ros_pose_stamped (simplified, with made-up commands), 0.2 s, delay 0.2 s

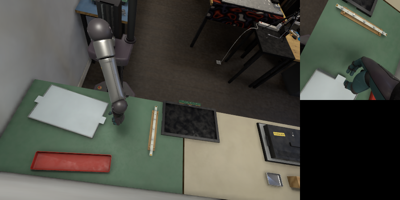R 509 169 985, -14 -68 -72, 15 71 -69, 21, tips 15 28 124, 23 65 125, 6 65 125, -10 40 66, -21 39 60. Base. Camera 852 314 1922, -48 7 -87, -16 97 16
pose: {position: {x: 0.5090, y: 0.1693, z: 0.9846}, orientation: {x: -0.096, y: -0.924, z: 0.369, w: 0.035}}
gripper: {position: 0.0214}
thumb: {thumb_x: 0.0154, thumb_y: 0.0282, thumb_z: 0.1244}
index: {index_x: 0.0235, index_y: 0.0647, index_z: 0.1254}
middle: {middle_x: 0.0062, middle_y: 0.0645, middle_z: 0.1250}
ring: {ring_x: -0.0100, ring_y: 0.0400, ring_z: 0.0657}
little: {little_x: -0.0214, little_y: 0.0390, little_z: 0.0597}
base: {forward: 0.0000, left: 0.0000, turn_left: 0.000}

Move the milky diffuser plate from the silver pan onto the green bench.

pose: {position: {x: 0.5251, y: 0.1576, z: 0.9922}, orientation: {x: -0.059, y: -0.937, z: 0.343, w: 0.021}}
gripper: {position: 0.0212}
thumb: {thumb_x: 0.0154, thumb_y: 0.0283, thumb_z: 0.1244}
middle: {middle_x: 0.0061, middle_y: 0.0640, middle_z: 0.1250}
ring: {ring_x: -0.0100, ring_y: 0.0399, ring_z: 0.0657}
little: {little_x: -0.0211, little_y: 0.0390, little_z: 0.0597}
base: {forward: 0.0000, left: 0.0001, turn_left: 0.000}
